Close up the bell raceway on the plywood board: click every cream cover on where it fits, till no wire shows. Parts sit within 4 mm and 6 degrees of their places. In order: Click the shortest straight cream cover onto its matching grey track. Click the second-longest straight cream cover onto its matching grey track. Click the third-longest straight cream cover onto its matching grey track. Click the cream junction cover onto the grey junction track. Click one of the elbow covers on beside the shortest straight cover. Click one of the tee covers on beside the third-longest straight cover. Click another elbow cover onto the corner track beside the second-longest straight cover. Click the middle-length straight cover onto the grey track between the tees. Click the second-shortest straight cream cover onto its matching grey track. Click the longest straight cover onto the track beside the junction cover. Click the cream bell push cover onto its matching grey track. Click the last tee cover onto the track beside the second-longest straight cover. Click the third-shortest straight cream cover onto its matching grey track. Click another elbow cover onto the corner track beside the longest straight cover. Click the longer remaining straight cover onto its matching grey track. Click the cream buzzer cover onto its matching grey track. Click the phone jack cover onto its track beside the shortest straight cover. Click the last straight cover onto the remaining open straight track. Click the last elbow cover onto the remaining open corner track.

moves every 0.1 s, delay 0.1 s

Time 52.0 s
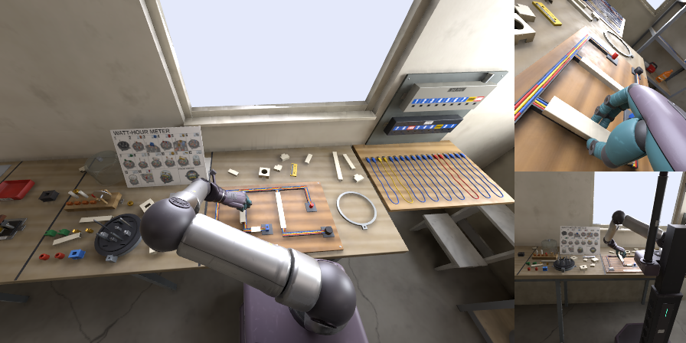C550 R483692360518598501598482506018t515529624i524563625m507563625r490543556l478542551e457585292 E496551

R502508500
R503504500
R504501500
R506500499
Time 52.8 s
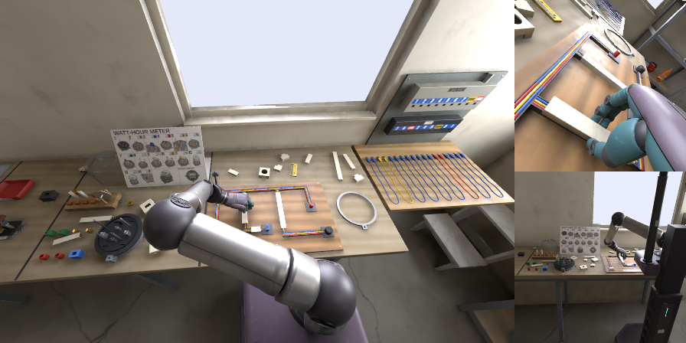C550 R485695360517599501598483505018t515529624i524563625m507563625r490543556l478542551e457587293 E496551

R504504500499500513500
R503506500499500510500
R502508499500500507500
R501506499500500503500
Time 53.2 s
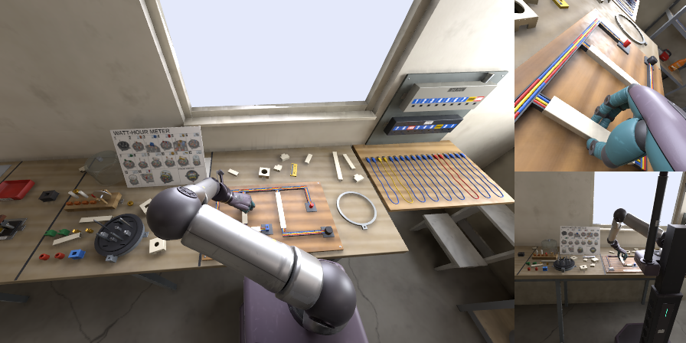C550 R485697360504600499600496505018t515529624i524563625m507563625r490543556l478542551e460581296 E496551

Rt503520494m499490495
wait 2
R501504499t505532487i498484494m499484493r500500501
R501505499t507545476i497477490m498478488
R501508499t507546475i496476490m498477488
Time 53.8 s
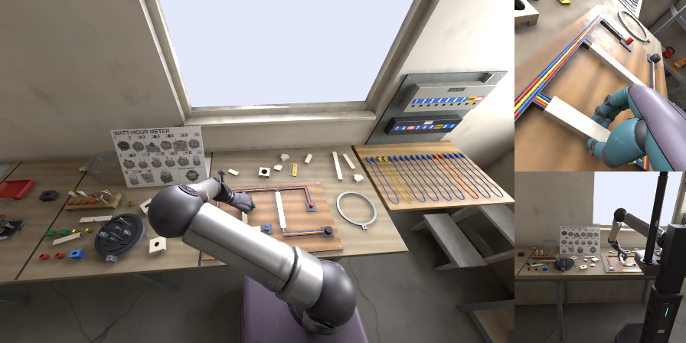C550 R485697361502600500600498505018t515530624i524562625m507562624r490543556l478542551e461581297 E496551

R500511499t507546474m497477488
R500514501r500500499
R501516499t506546473i498476489m496478489
hold
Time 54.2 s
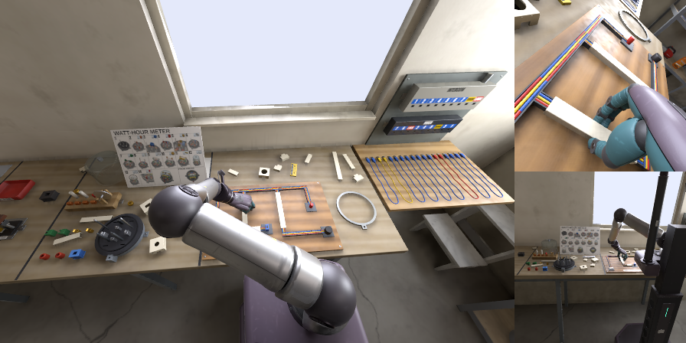C550 R485698361502600500600498506017t514531623i520562625m506562624r490543556l478542551e460582298 E496551

hold
hold
R501507498t505536484i499481493m498482492
R501501498t501513496i500493498m499494498
R501500499t500499500i500501500m500501500
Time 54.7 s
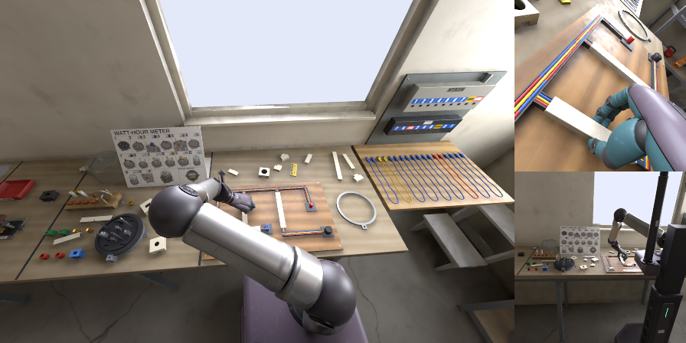C550 R485698361502600500600498505017t514530623i521562625m506562624r490543556l478542551e460581297 E496551

R501498498t500497500i499503500m501503500
R500488498500499500500t500496500i499505500m501505500
R495477498500497500500t501484500i500518500m500518500r500498504l501498502
R479471499500493500500t501472500i501529500m500527501r500499504l500499503
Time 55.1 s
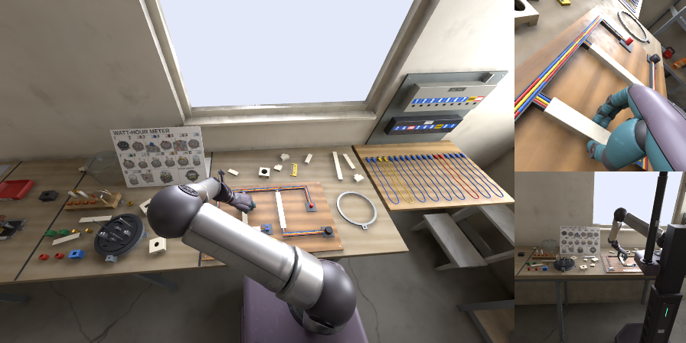C550 R485695360502600500600498506026t514526623i521566625m507567624r490543556l478542551e461580296 E496551

R460472499500488500500t501477500i502523500r500498507l501498506
R441480499500484501500t500487500i502512500m499512500l500499504
R431488498500483501500t500497500r500500504
R426494498500482501500r500500502l500500502
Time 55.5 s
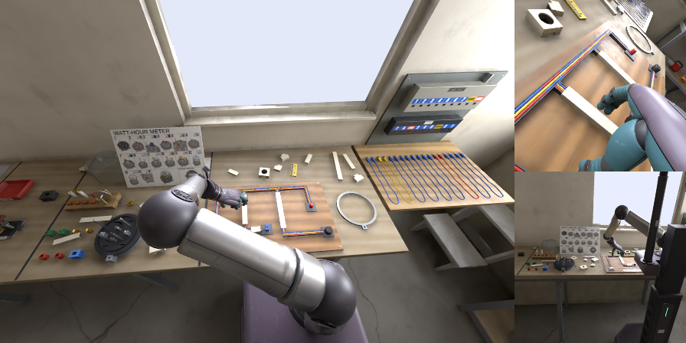C550 R470687360502600500598498521075t515502624i523592625m507592625r490541563l478540556e461575290 E496551

R424498498500482501500r500500502
R424499498500481501500
R426500498500482501500r500500502l500500502
R432501497501483501500
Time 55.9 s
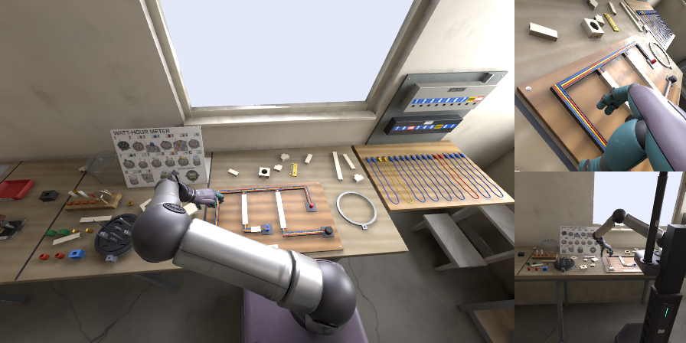C550 R443686360501600500591499542076t515501624i523592626m506592625r490541565l478540558e458581286 E496551

R441504498501485501500
R455509498500488501500
R470513499500491501500
R485511499
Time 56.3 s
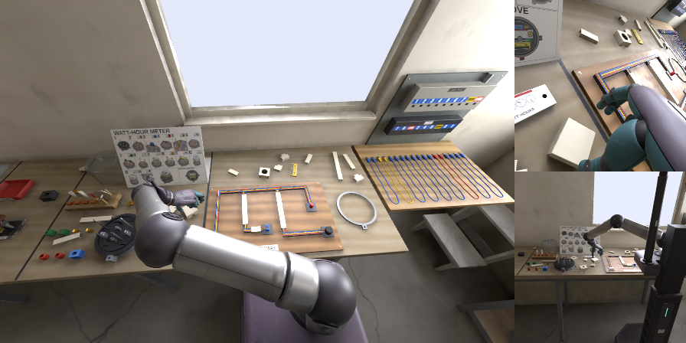C550 R423688360501600500582499557076t515501624i523592626m506592625r490541566l478539560e454590287 E496551

hold
R499501499
hold
hold
R501509500t500507500i501496500m500495500
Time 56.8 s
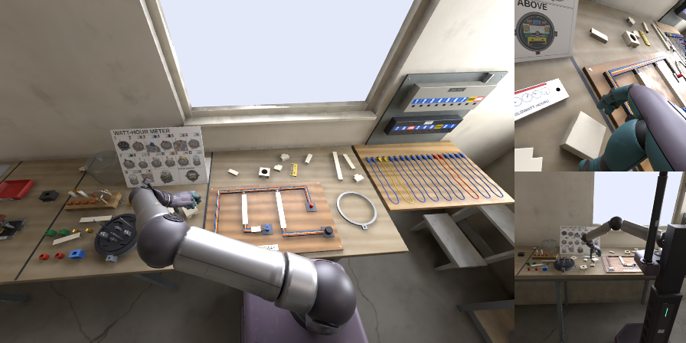C550 R420691360500600500581500559076t515501624i523592626m506592625r490541566l478540560e454594287 E496551

R501518500500500501500
R501522500i500496500m500495500
R501517499t500506500i500495500m500495500
R501510499t500505500m500495500
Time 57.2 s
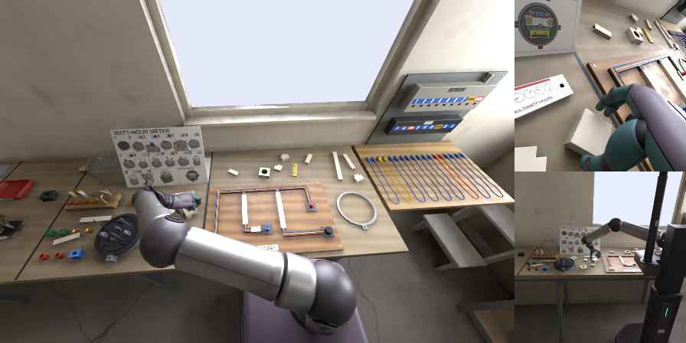C550 R420695360500600500581500559065t515508624i524588626m506587625r490541566l478540560e453597288 E496551

Rt500505500i500495500m500495500
R501500499t500504500i500495500m500495500
Rt500504500i500495500m500495500
Rt500499500i500495500m500501500
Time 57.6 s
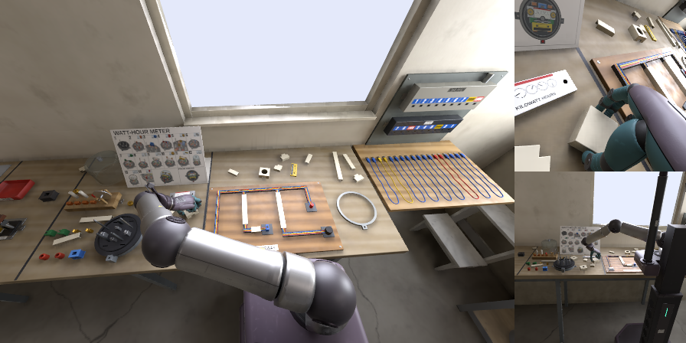C550 R420698360500600500581500559055t515512624i524582626m506582625r490541566l478540560e453599288 E496551

Rt500503500i500499500m500499500
R501498499t501513499i499496499m500495499r500500498l501500498
R501496499500499500500t501522497i499492499m500490498r500500497
R501488499500496500500t502523497i499490499m500489498l501500497
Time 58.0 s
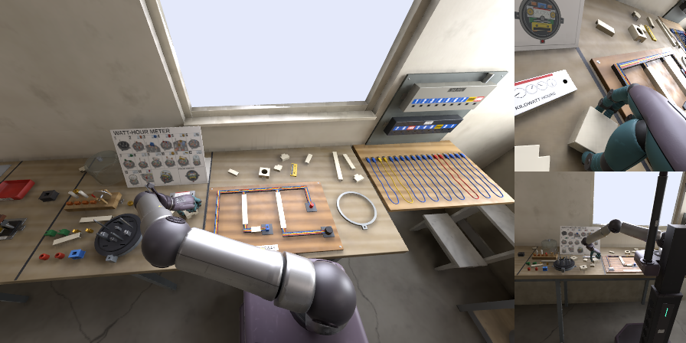C550 R420698360500600500581500559053t515513624i524581625m506581625r490541566l478539559e453599288 E496551

R502480498500491500500i499488499m500488498r500500497
R505475495500483500500t501522496r500500497l501500498
R508475491500475500500l500500498
R513477485500467500500m500488497r500500497l500500498
